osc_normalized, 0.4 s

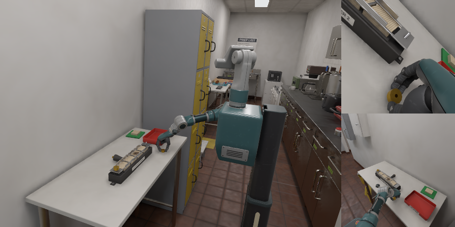R 484 -301 19, -1 -2 -100, 99 13 -1, 20, tips 15 28 124, 24 63 125, 6 63 126, -10 43 56, -22 42 51. Base. Camera 22 953 665, 31 -91 -28, -94 -34 6

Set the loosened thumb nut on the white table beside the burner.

[-0.001, 0.000, -0.003, 0.000, 0.000, 0.000, 0.45, 0.000, -0.097, 0.020, 0.006, 0.049, 0.010, 0.001, 0.058, 0.016, 0.000, 0.000, 0.000, 0.000, 0.000, 0.000, 0.000, 0.000, 0.000]
